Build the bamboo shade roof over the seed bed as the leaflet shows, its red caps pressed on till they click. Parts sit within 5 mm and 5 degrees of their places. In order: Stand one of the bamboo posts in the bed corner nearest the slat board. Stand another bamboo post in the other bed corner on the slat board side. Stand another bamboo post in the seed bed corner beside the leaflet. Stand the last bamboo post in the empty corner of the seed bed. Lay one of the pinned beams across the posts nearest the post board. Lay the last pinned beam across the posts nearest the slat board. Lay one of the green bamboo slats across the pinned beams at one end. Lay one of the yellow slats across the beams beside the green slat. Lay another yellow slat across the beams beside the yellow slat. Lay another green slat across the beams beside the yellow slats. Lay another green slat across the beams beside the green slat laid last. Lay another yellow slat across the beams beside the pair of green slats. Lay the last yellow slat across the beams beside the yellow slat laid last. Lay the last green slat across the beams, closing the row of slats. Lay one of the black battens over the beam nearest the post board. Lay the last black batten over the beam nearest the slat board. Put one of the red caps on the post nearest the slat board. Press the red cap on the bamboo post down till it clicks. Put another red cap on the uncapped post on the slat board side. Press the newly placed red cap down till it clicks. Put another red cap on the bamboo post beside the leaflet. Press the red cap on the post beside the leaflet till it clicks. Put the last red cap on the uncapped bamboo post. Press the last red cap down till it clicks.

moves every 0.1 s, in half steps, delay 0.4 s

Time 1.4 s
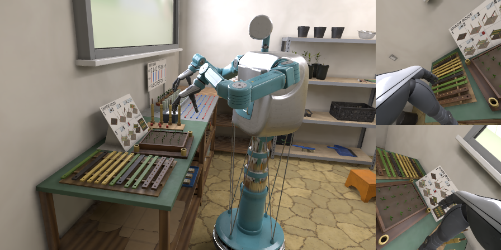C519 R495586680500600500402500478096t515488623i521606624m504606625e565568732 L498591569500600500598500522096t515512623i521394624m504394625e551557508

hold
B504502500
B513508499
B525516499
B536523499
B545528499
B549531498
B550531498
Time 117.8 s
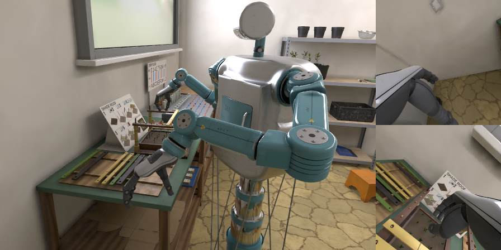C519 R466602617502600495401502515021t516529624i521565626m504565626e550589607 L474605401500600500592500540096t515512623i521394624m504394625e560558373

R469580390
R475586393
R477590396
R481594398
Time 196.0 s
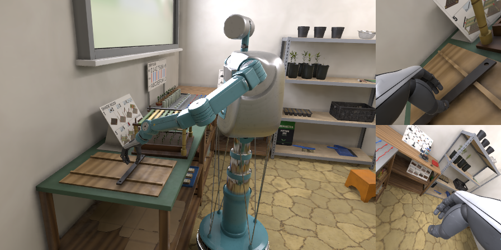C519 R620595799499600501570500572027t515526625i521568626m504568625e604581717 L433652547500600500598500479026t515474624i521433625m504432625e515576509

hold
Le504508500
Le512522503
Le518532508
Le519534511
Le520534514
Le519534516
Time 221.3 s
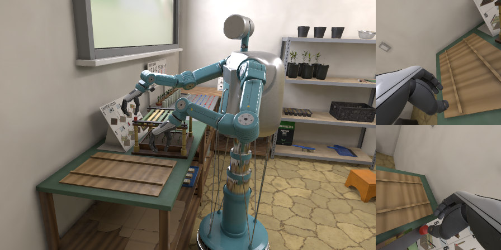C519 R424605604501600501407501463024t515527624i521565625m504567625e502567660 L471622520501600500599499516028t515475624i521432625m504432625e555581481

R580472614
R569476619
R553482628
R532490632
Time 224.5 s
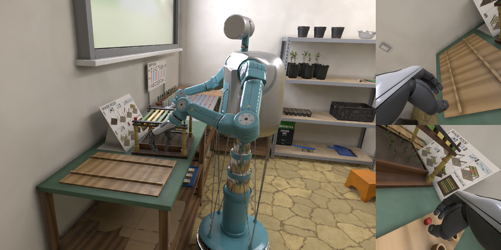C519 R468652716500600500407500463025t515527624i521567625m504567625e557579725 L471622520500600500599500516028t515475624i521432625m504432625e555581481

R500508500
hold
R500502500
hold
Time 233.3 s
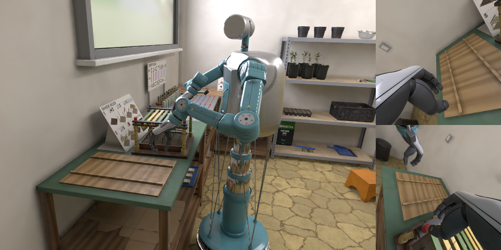C519 R493606593500600501407500463026t515526624i521568626m504567625e509579672 L471622520500600500599500516028t515475624i521432625m504432625e555581481

R501530505t500496502
R501530505t500494503
Rt500492503
Rt500490503
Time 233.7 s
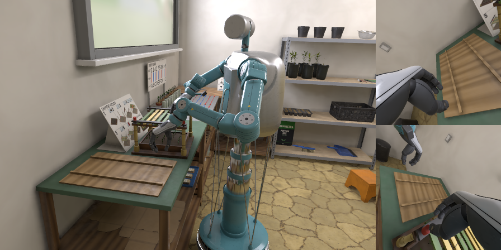C519 R491608592500600500407500462022t515530623i521568626m504567625e509579673 L472622520500600500599500516028t515475624i521432625m504432625e555581482

Rt499488503
Rt499486503
Rt499485503
Rt498484503
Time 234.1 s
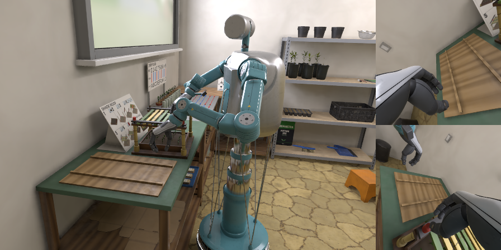C519 R491608592500600499407500462019t516533623i521568626m504567625e509580673 L472622520500600500599500516028t515475624i521432625m504432625e555581482

R501532505t498484503
hold
hold
hold
R502508504t499498501i500499500
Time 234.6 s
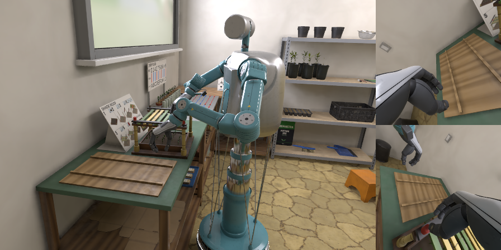C519 R491608592500600499407500462024t516528624i521568626m504567625e509579673 L472622520500600500599500516028t515475624i521432625m504432625e555581482

R501482510t500504499i500497499
R484466544500504504500t501510498i500494499m500498500
R465460584498508503500t500505499i500500499m500499501e504472576
R454472614499512502500t500501500i500502500e517472605
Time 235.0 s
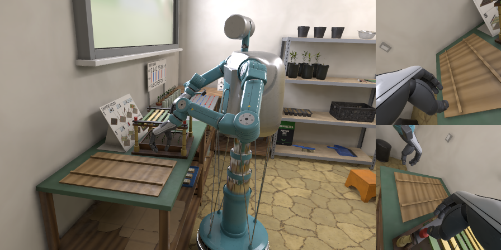C519 R491608592501600499407501462030t515523625i521568626m504567625e509579673 L472622520500600500599500516028t515475624i521432625m504432625e555581481

R450482626500514500500e531474613
R451490629500514500500e542476610
R451490629502516501500e550472605
R452492630502516501500e556468595
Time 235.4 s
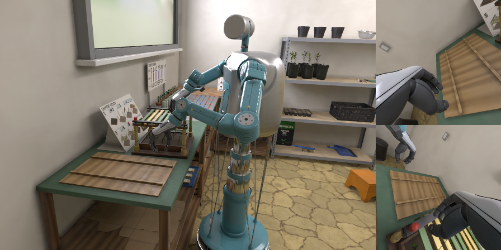C519 R488602601500600500406500465022t515528624i521563625m504566625e509576680 L471622520500600500599500516028t515475624i521432625m504432625e555581481

R454492631500518500500
R456496632500520500500
R460500632500524500500
R466510633502532501500
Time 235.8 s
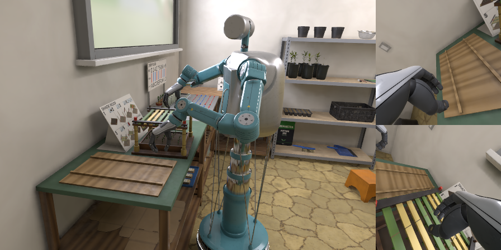C519 R477599627500600500403500475025t515527624i521566625m504566626e517571703 L471622520500600500599500516028t515475624i521432625m504432625e555581481

R475524631502536501500
R471546622500538500500
R462566612500538500500
R456580604502536501500e516510505
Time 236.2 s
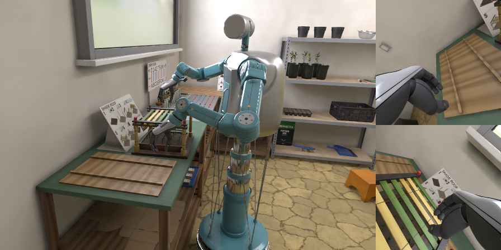C519 R468598655500600500401500489025t515527624i521566625m504566626e530564720 L471622520500600500599500516028t515475624i521432625m504432625e555581482

R453584600502534501500e504514498
R452588595500534500500
R449590591500532500500
R448592590502532501500
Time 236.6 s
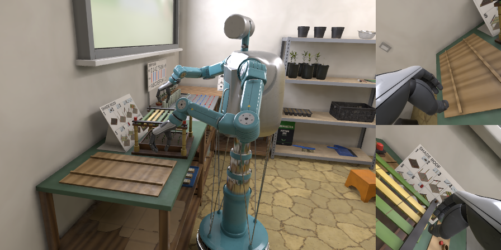C519 R462605678500600500401500513025t515527624i521566625m504566626e540563727 L472622520500600500599500516028t515475624i521432625m504432625e555581482

R447592587502530501500
R447592583502528501500
R450588575501526503500
R463570552501520503500
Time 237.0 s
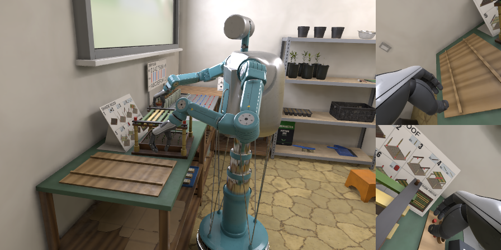C519 R451625701501600500408501539025t515527624i521567625m504566626e539567725 L471622520500600500599500516028t515475624i521432625m504432625e555581481

R477548528502512501500
R488528509
R495516501
hold
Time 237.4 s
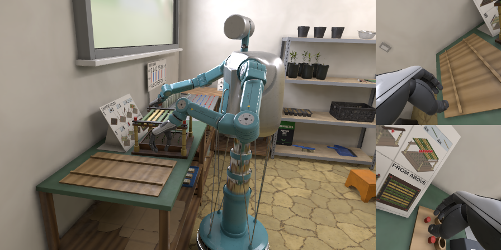C519 R441644719501600500418501558025t515527624i521567625m504566626e531575715 L471622520500600500599500516028t515475624i521432625m504432625e555581481

hold
R499502497
hold
hold
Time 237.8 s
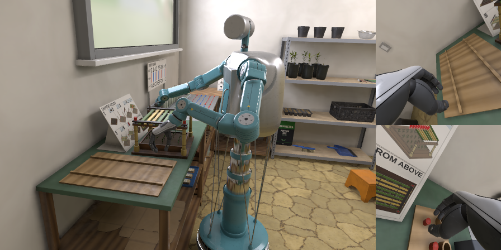C519 R438651723501600500422500562025t515527624i521567625m504566626e526578708 L471622520500600500599500516028t515475624i521432625m504432625e555581481

hold
hold
R495522501
R490544501499500502500
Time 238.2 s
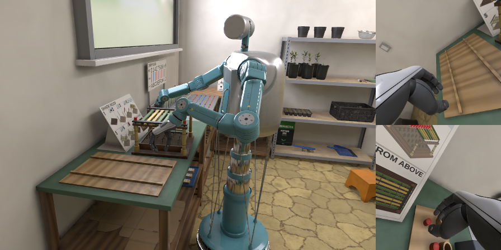C519 R437651723500600500421500562025t515527624i521567625m504566626e526578708 L471622520500600500599500516028t515475624i521432625m504432625e555581481

R491544499
R497530501
R499516502
R500508500
R500504500
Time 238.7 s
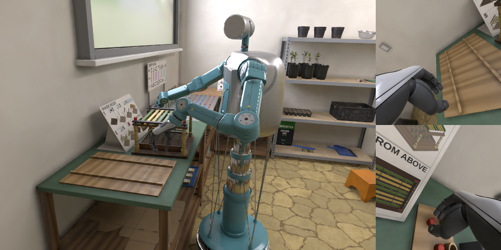C519 R437656723500600500421500562025t515527624i521567625m504566626e523579704 L471622520500600500599500516028t515475624i521432625m504432625e555581481

hold
hold
hold
Rt500504500i501497500m499496499
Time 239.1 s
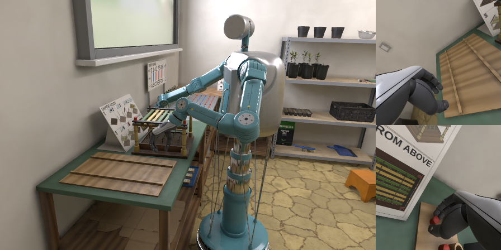C519 R436660723499600500421500562025t515527624i521567625m504566626e521580700 L471622520500600500599500516028t515475624i521432625m504432625e555581481

hold
Rt500504500
Rt500505500i500497500m500496500
Rt500505500
Rt500505500i500497500m500496499
Rt500506500i500497500m501495499
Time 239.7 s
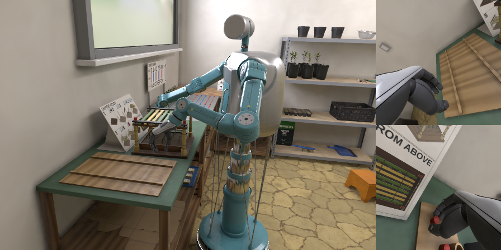C519 R436660723500600500421500562021t515528624i522565625m504565625e521581700 L471622520500600500599500516028t515475624i521432625m504432625e555581481

Rt500507499m501495498
Rt500509498
Rt499509498i499497500
hold
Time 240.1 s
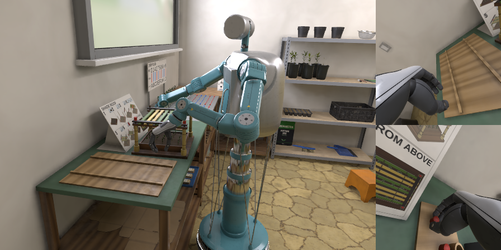C519 R436660723500600500421500562013t515534625i522562625m504560625e521581700 L471622520500600500599500516028t515475624i521432625m504432625e555581481

Rt499509497
hold
R500488500
R500462500
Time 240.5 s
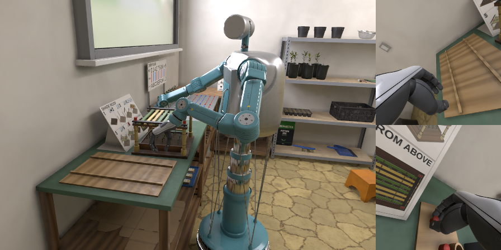C519 R436660723500600500421500562011t515535625i522562626m504560625e521581700 L471622520500600500599500516028t515475624i521432625m504432625e555581481

R500432488e524474551
R499406469
R500390452
R503382439
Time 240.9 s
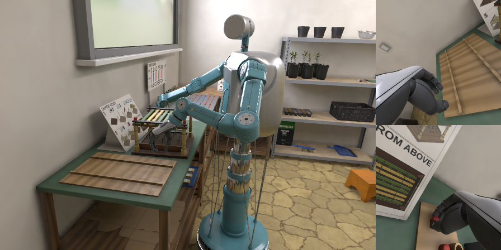C519 R436660723500600500421500562010t515535625i522562626m504560625e521580701 L471622520500600500599500516028t515475624i521432625m504432625e555581481

R504376438
R505372440
R506378434e485462510
R507388421e474466497
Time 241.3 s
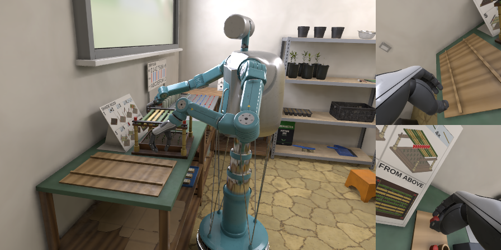C519 R436642718499600500421499562010t515536625i522562626m504560625e526575711 L471622520500600500599500516028t515475624i521432625m504432625e555581482

R506412402e465480480
R505444385e458496461
R505476392e461506456
R504502421
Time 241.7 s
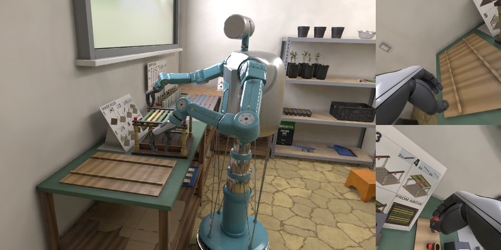C519 R437619707499600500421499562010t515536625i522562626m504560625e526568716 L471622520500600500599500516028t515475624i521432625m504432625e555581482

R502512457
R500514484
R499510497
hold
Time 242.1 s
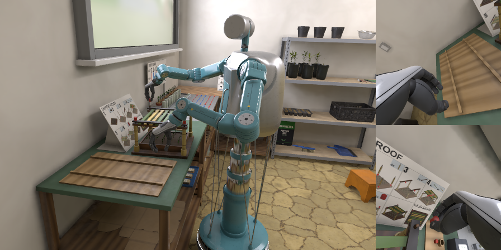C519 R439603683499600500421499562010t515536625i522562626m504560625e519566710 L471622520500600500599500516028t515475624i521432625m504432625e555581482

hold
R500502500
hold
hold
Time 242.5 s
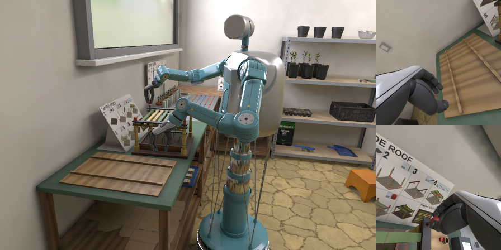C519 R439606678500600500421500562010t515536625i522562626m504560625e517567706 L471622520500600500599500516028t515475624i521432625m504432625e555581482

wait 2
R500502500498500503500
R502504501495500509500
R503508502494500510500
R503510502495500509500
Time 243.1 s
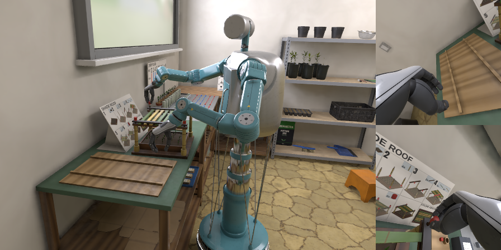C519 R439606678500600500421500562010t515536625i522562626m504560625e517568706 L471622520500600500599500516028t515475624i521432625m504432625e555581482

R501512498497500505500
R500512500
R500512500
R500512500
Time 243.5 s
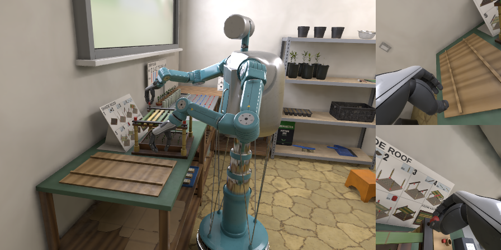C519 R439607678494600497421497562010t515536625i522562626m504560625e520569708 L471622520500600500599500516028t515475624i521432625m504432625e555581482

R500510500
R500508500
hold
R500502500
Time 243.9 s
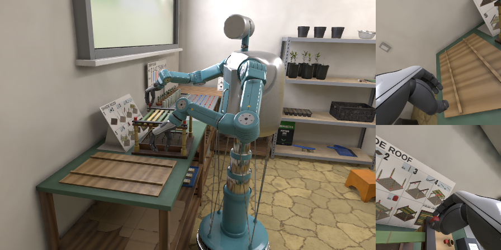C519 R439610678493600496421497562010t515536625i522562626m504560625e521570709 L471622520500600500599500516028t515475624i521432625m504432625e555581482

hold
hold
Rt500504499i500498500m500498499
Rt500499500i500499500m500499500
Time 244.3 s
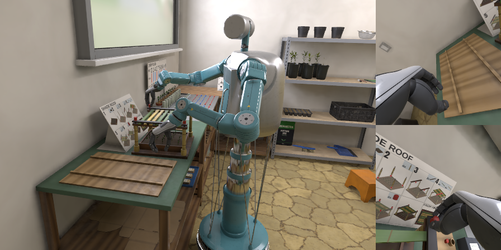C519 R439611678493600496422497562010t515536625i522562626m504560625e521571709 L471622520500600500599500516028t515475624i521432625m504432625e555581482

Ri500501500m500501500
Rt500499500i500502500m500502500
Rt500498500i500503500m500503500
Rt500497500i500503500m500503500
Rt500492500i500506499m500507500
Ri500504499m500505500
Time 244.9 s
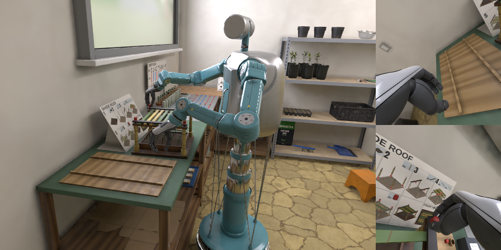C519 R439611678493600496422497562013t515534625i522562627m504561625e521571709 L471622520500600500599500516028t515475624i521432625m504432625e555581482

Rt500496499i499502499m500502500
hold
Ri500499500
Ri500499500
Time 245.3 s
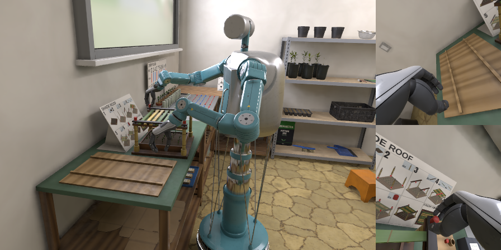C519 R439611678493600496422497562023t515529625i522567626m504566625e521571709 L471622520500600500599500516028t515475624i521432625m504432625e555581482

R496488502502500497500
R493466505506500490500
R484462512505500487500
R474480522
R476504525502500497500
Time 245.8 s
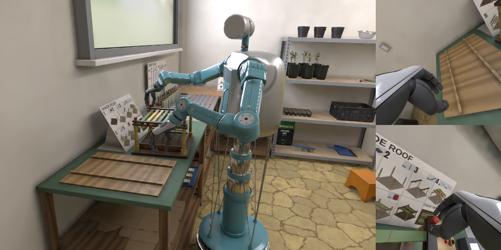C519 R439611678493600496422497562026t515527624i521568626m504567625e521571709 L471622520500600500599500516028t515475624i521432625m504432625e555581482

R486518515
R495524504
R499526502
R502530504t500499501
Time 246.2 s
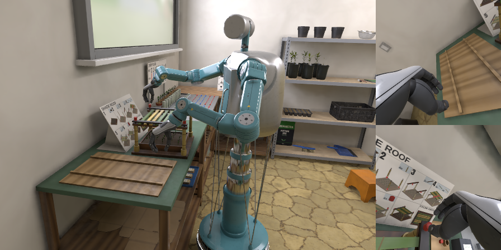C519 R437606679499600499421500562025t515527624i521567626m504567625e517567706 L471622520500600500599500516028t515475624i521432625m504432625e555581482

R502532504
R502532504t500496502
R503534502t500494502
hold
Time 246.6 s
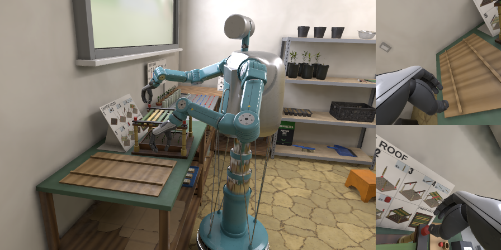C519 R434608682499600499421500562024t515528623i521567626m504567625e517568706 L472622520500600500599500516028t515475624i521432625m504432625e555581482

Rt499492502
Rt499491502
hold
Rt499490502
Rt498490502
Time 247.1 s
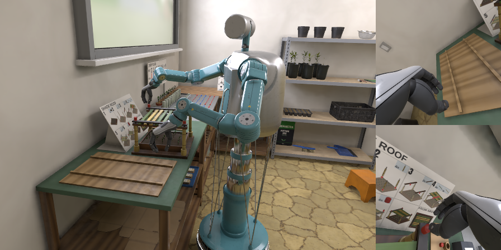C519 R434608682499600498421500562022t516530623i521567626m504567625e517568706 L472622520500600500599500516028t515475624i521432625m504432625e555581482

hold
hold
Rt499493502
Rt500494502
Rt500495502
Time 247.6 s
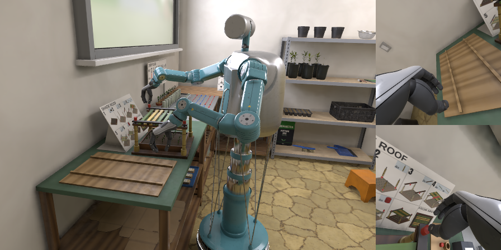C519 R434608682499600498421500562025t515527624i521567626m504567625e517568706 L472622520500600500599500516028t515475624i521432625m504432625e555581482

Rt500496502
R503524502t501500500
R504500500t501501500e500494504
R511478518504498500500e509484521
R523462555503492502500t500501500e534476552
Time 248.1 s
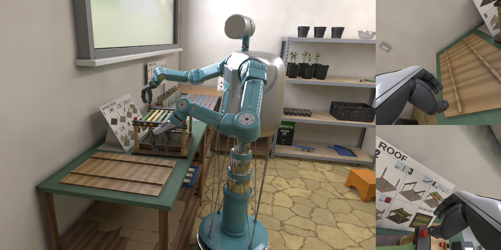C519 R434608682499600498421501562028t514524625i521567626m504567625e517568706 L472622520500600500599500516028t515475624i521432625m504432625e555581482

R538478589501484503500t500502499
R545528602500478500500
R539574597500474500500
R532602584500472500500
